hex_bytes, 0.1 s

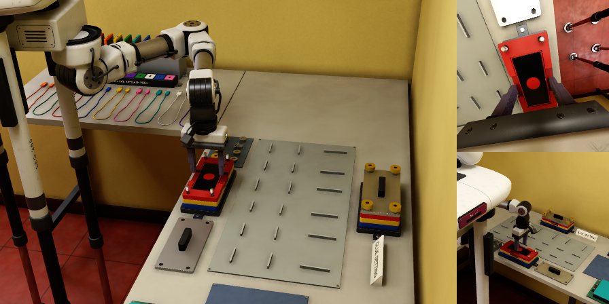R -87 850 1354, 1 100 2, -97 1 23, 65. Base. Camera 929, -2 51 86, 100 4 0

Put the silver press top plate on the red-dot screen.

90A80C7E2800800800B56800800800
